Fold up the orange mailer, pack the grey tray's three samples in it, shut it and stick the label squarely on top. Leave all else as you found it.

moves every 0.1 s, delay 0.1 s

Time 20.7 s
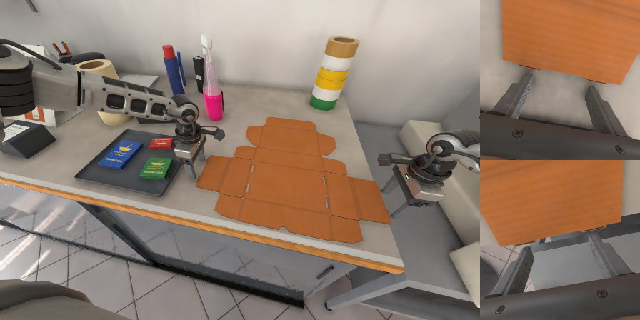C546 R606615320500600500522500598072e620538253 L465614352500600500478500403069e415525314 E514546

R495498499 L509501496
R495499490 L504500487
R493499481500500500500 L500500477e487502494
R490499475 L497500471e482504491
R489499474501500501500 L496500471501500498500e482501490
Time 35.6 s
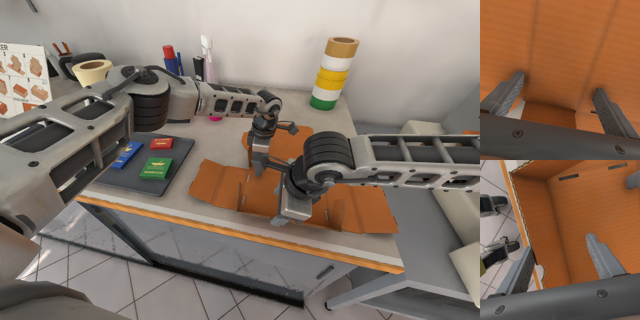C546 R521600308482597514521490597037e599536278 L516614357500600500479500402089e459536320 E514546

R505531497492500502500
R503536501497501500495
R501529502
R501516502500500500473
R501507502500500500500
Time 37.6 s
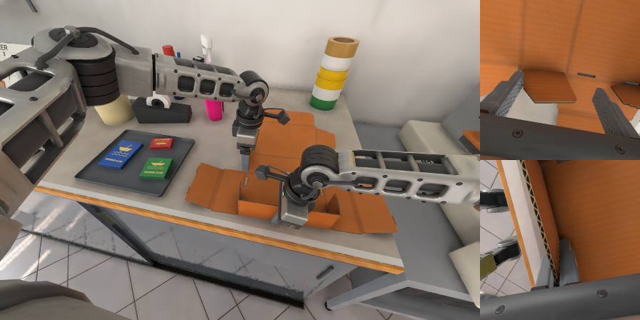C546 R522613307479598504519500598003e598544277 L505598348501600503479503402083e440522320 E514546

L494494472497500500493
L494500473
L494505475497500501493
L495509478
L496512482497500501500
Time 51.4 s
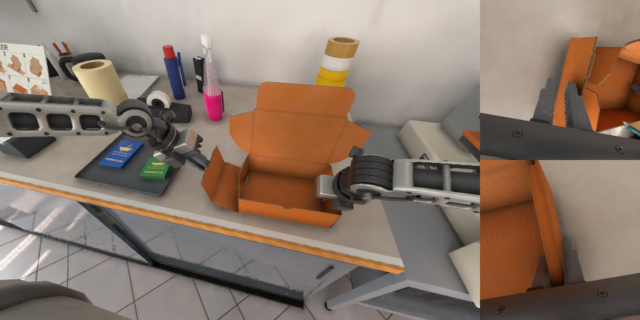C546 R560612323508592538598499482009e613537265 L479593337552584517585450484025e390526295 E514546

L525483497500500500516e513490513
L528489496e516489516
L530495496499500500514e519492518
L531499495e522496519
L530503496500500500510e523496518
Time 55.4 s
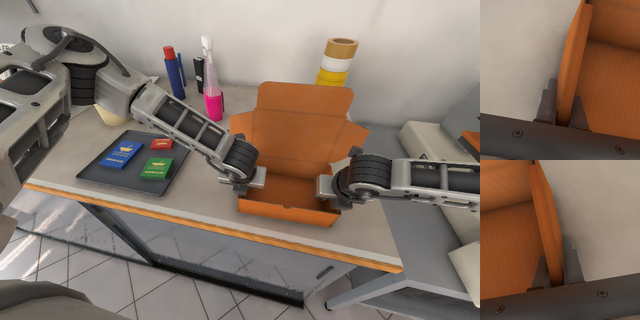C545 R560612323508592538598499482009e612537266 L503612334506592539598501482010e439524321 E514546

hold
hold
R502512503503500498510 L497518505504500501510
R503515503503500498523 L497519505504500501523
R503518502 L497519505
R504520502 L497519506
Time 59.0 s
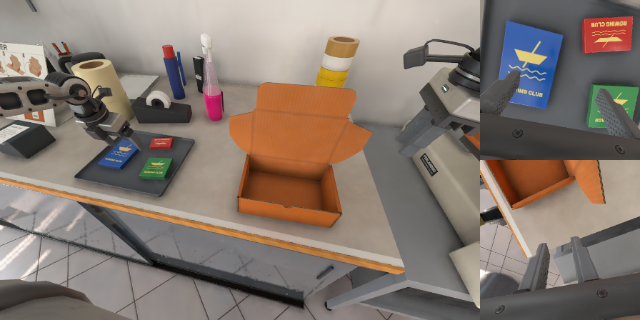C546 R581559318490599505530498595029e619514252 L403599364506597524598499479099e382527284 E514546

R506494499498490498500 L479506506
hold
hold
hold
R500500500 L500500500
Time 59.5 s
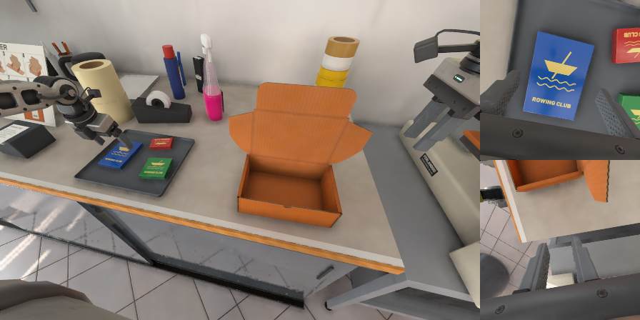C546 R583557318492600501518500598029e618514253 L396601367505597524598500479099e382528285 E514546

hold
R500499499
R500499498
hold
hold
hold
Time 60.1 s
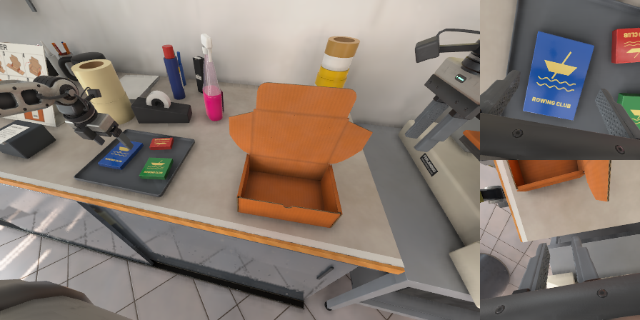C546 R583557317492600501518500598029e618514253 L396601367505597524598500479099e382528285 E514546

L500515500
L499528499
L499528499499501500500
L500519500
L500509500
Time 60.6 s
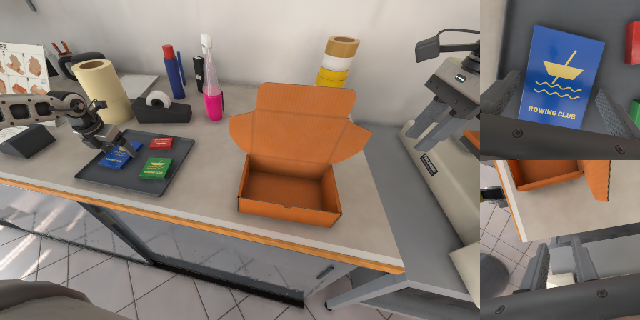C546 R583557317492600501518500598029e618514253 L396612366506597523598500478099e384530288 E514546

hold
hold
L500500500501500500480
hold
hold
hold
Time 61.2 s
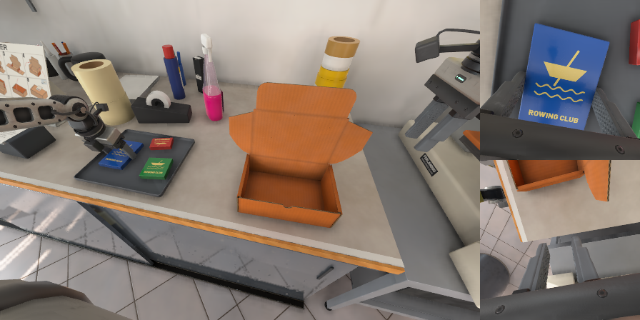C546 R583557318492600501518500598029e618514253 L396612366505597524598500478085e384530288 E514546

hold
L500500500500500500493
L500500500500500500504
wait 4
L501486500
L502472499
L509469496
L518474492
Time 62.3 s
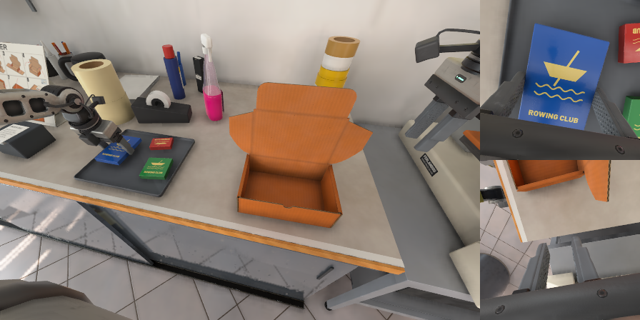C546 R583557318492600501518500598029e618514253 L399602365505597524598500478085e382529285 E514546

L531482486
L542489480499499500500
L547492477
L549492477e501495500
L550492477e503493505
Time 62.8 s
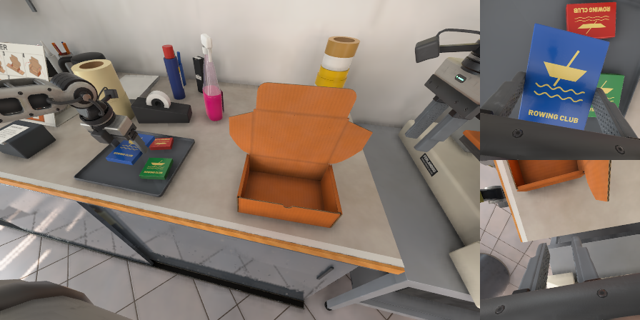C546 R583557318492600501518500598029e618514253 L420596355505597524598500479085e381527282 E514546

L550492477
L550493476
L550493476500499500500
L549493477
L550492477e519487524
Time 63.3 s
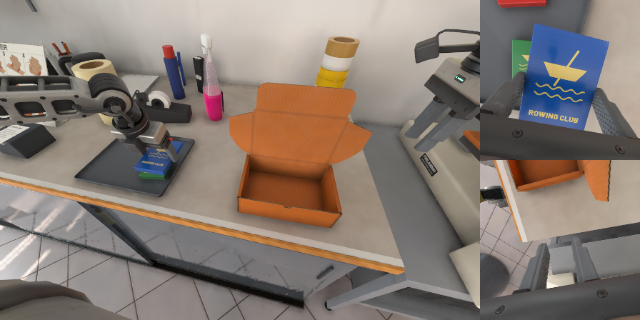C546 R583557318492600501518500598029e618514253 L447592342504597524598501480085e386524290 E514546

L550493478
L549494480
L549495482
L550496485
L550498489500499499500e543490528
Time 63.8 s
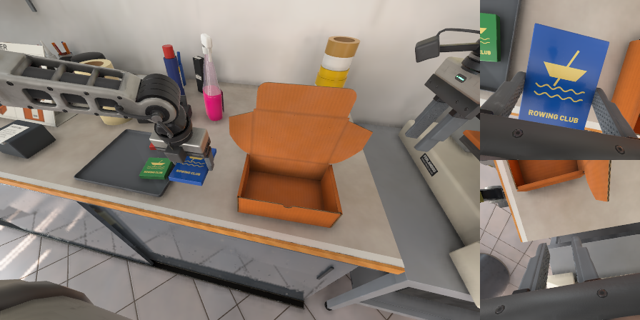C546 R583557318492600501518500598029e618514253 L475589332504597524598501480085e404518306 E514546

L549499492e546491525
L549500494e548495522
L549501494
L550500495
L549500496
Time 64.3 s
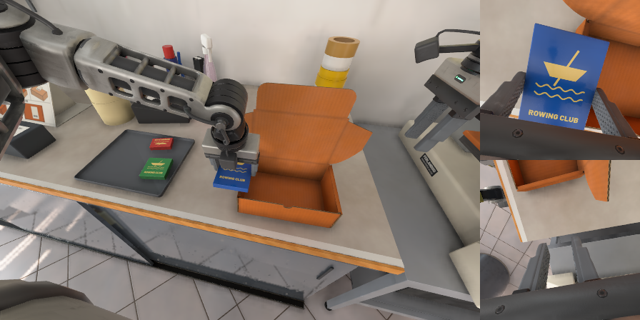C546 R583557318492600501518500598029e618514253 L502590328504597524598500481085e430516318 E514546

L549500496
L549501495
L549501495e550501499
L546500496
L528499498
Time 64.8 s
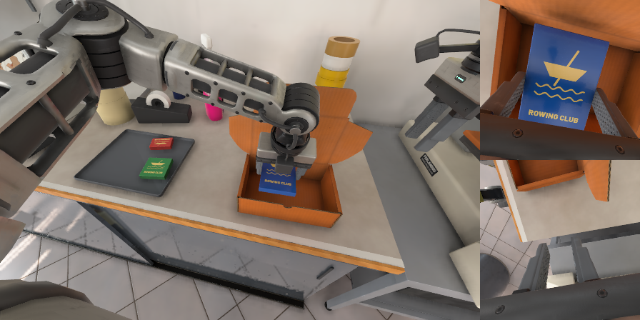C546 R583557317492600501518500598029e618514253 L528590326504597524598500481085e457517319 E514546

L509500499
hold
R500500500
L500502500
L500512501
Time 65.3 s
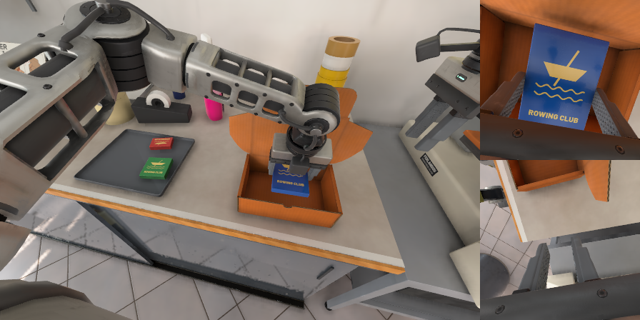C546 R583557318492600501518500598029e618514253 L531590326505597524598500481085e459518319 E514546

L499524501500499500500
L499529502
L500530501
L500528501
L500526501
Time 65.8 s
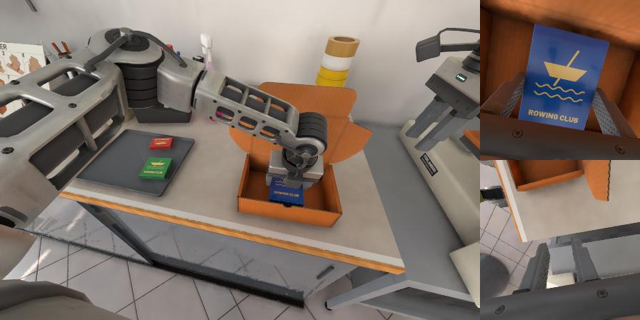C546 R583557317492600501518500598029e618514253 L531605326504597524598500482085e461526319 E514546

L500521501500499500500
L500516500500499500518
L500508500500500500500
hold
hold
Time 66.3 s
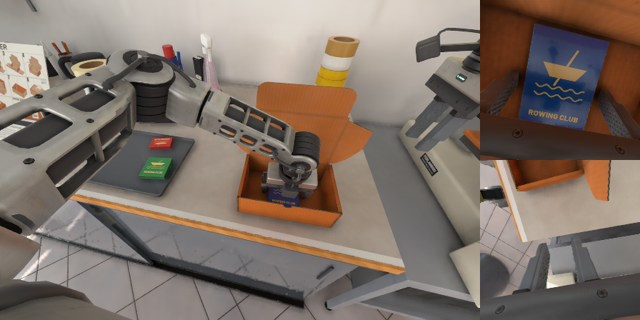C546 R583557318492600501518500598029e618514253 L531612327504597524598500483103e462531319 E514546

hold
L500500500
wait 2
L500481500
L500461500
L500453500
L498456500
L488465502e484478500
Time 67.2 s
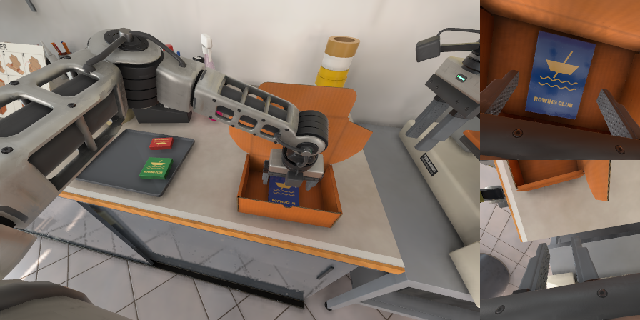C546 R583557318492600501518500598029e618514253 L531596327504597524598500483103e459521319 E514546

L476476503500500500497e474482501
L462489505500499500500e463488501
L453498507500499500497
L449501507
L449501507
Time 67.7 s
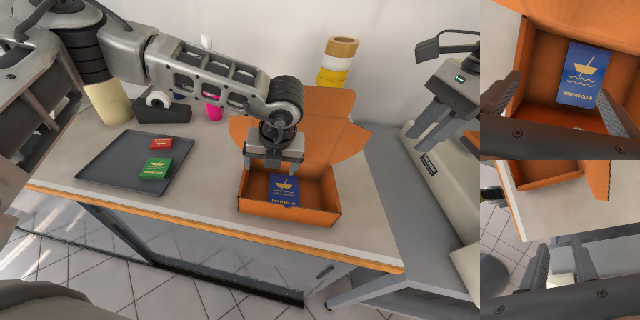C546 R583557317492600501518500598029e618514253 L512588329505597524599499483098e437515319 E514546

L449501507500499501500
L449501507500499501497
L449502507499499501500e454501483
L450503509e453502479
L451504511500498500500e458506477
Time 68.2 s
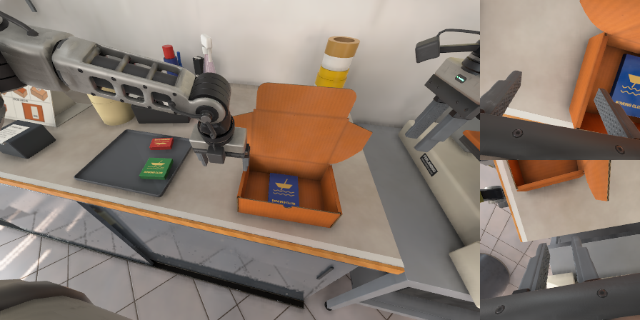C546 R583557318492600501518500598029e618514253 L484589333504597524599500485095e410517310 E514546

L452506513e460508475
L453508516500498500500e465509475
L453509519500497501500
L455511521500496501500
L456513521500496500500
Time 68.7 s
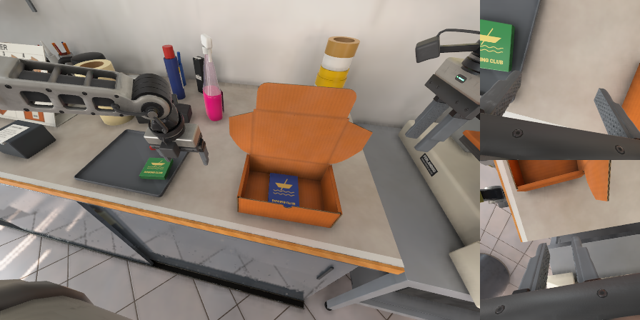C546 R583557318492600501518500598029e618514253 L458593342503597524599500489095e392522297 E514546

L456513520500497500500
L457513519500498500500
L459513516500498500500
L463512512501498501500
L477508506
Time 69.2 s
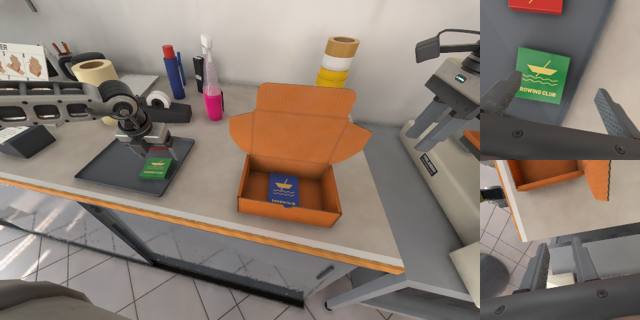C546 R583557317492600501518500598029e618514253 L435600352502597524600499494095e385527288 E514546

L493503502500499500500
Le501496501
hold
hold
L500515500
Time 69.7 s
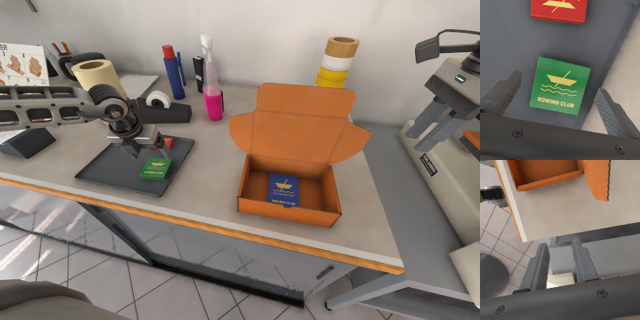C546 R583557318492600501518500598029e618514253 L431602353502597524600500495095e384526288 E514546

L500528500
L499527500
L500518500
L500509499
hold
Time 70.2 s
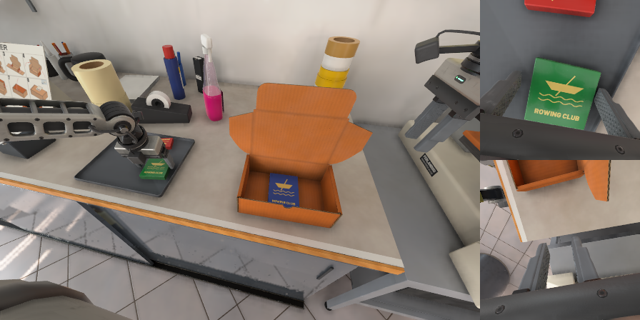C546 R583557317492600501518500598029e618514253 L431613353501597524600500495095e386529291 E514546

L500500500
L500500500500500500479
hold
hold
hold
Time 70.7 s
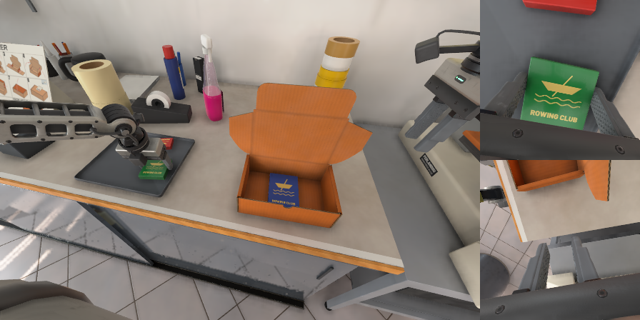C546 R583557318492600501518500598029e618514253 L431613353501597524600500495079e386529291 E514546

hold
L500500500500500500494
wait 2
L500486500
L501472500
L508469497500501500500
L518473492
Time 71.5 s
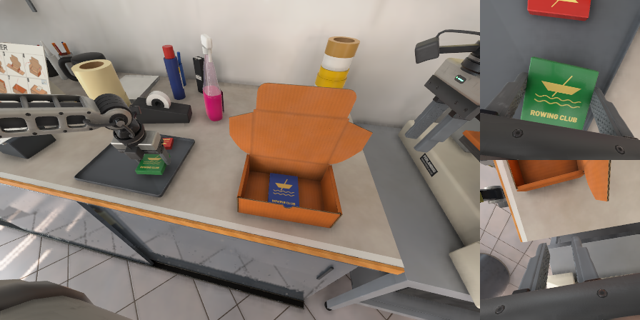C546 R583557318492600501518500598029e618514253 L432603352502597524600500494079e385527289 E514546

L530478487500502500500e506490507
L541483482500503500500
L546486479500503500500
L548487479500503500500
L549488480499503500500
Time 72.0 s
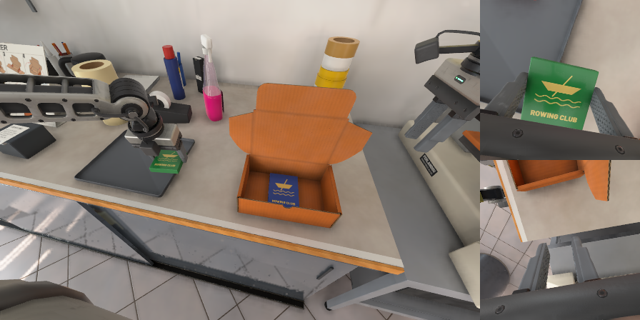C546 R583557318492600501518500598029e618514253 L454594342502597525599500489079e391523296 E514546

L549489481499503500500e529487526
L549491484e534487527
L549493487500502500500e537489526
L549496490e541492525
L549499492500502499500e543495522
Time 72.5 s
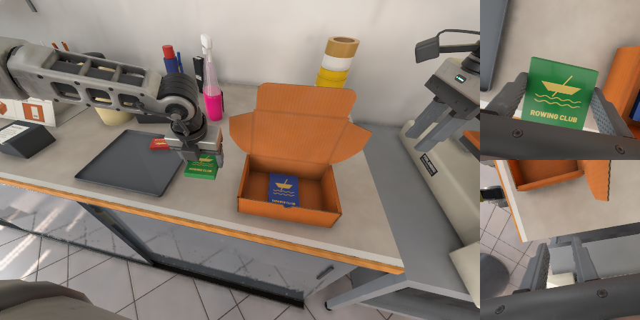C546 R583557317492600501518500598029e618514253 L481589334503597524599501486079e411516310 E514546

L549500494
L548500496
L549500496500501500500
L549501496
L549501496
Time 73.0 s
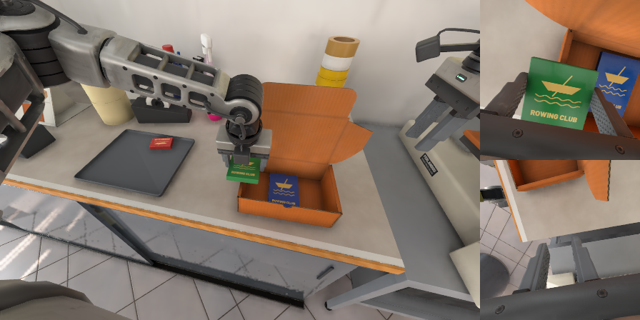C546 R583557317492600501518500598029e618514253 L508589332503597524599501484079e437516319 E514546

L549501496e546502503
L548501496500501499500e547500499
L545501496e542504497
L528500497
hold
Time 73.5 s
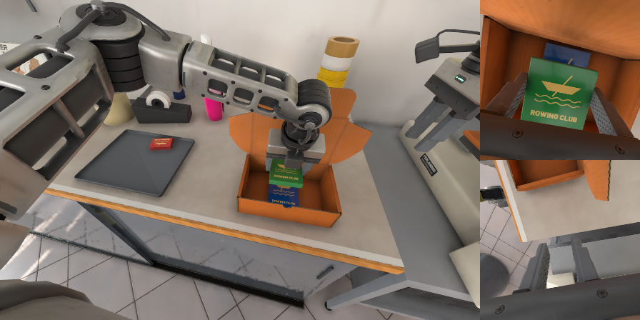C546 R583557317492600501518500598029e618514253 L531590329504597523599500483079e459519319 E514546

hold
hold
L500515501
L500530501
L500536500
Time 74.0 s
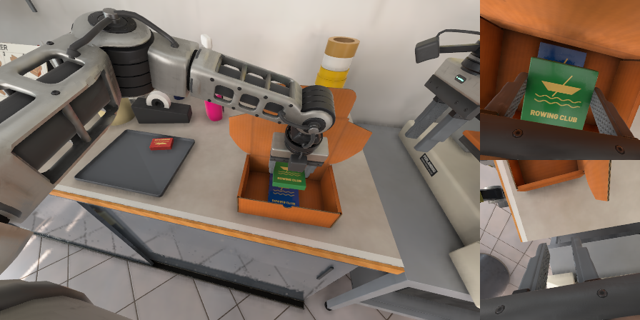C546 R583557318492600501518500598029e618514253 L531597330504597524599500483079e460522319 E514546

L500533500
R500500500 L500526499
L500519500501500500519
L500510500
hold
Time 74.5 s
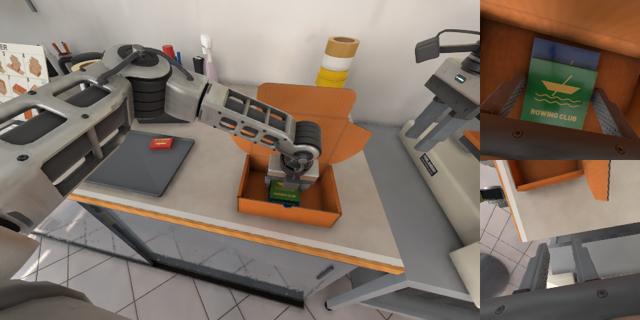C546 R583557318492600501518500598029e618514253 L531609330504597524599500483098e462529319 E514546

hold
hold
hold
L500479500
L500459500
L498453500
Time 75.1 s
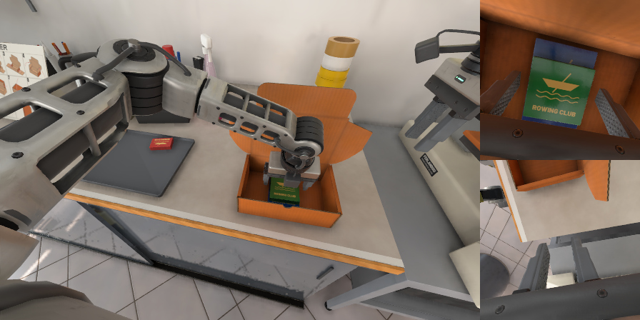C546 R583557318492600501518500598029e618514253 L531600330505597524599500483098e460524319 E514546

L492458500
L476473501e476479500
L459489502499499500500
L450498502499498500500
L447500502
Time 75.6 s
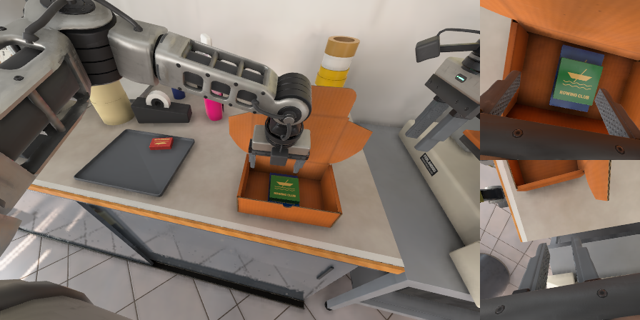C546 R583557318492600501518500598029e618514253 L516587330505597524599499484098e444515319 E514546

L446502502500498501500
L446502502
L446501502500498501500
L446502504e450501481
L449503508500498500500e453502478
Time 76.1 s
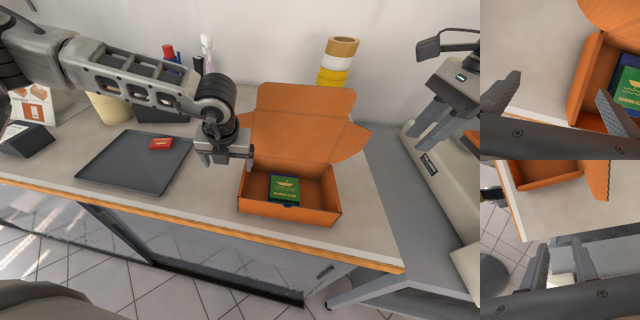C546 R583557318492600501518500598029e618514253 L486588331503597524599500487098e415516312 E514546

L452503513500497500500e458505477
L456504519499497501500e466507479
L459506526500497501500e474508482
L462507533500496500500e481508486
L465507538500496500500e488507491
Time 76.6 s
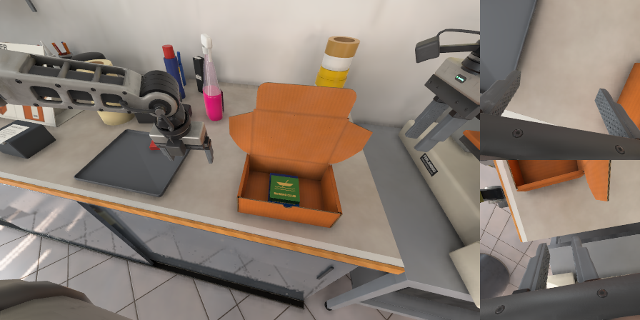C546 R583557318492600501518500598029e618514253 L462591344502597524600500493098e397520302 E514546

L466508541500496500500e495505496
L467509542500495500500
L467508542501495501500
L467508541501495501500
L467509538500496500500
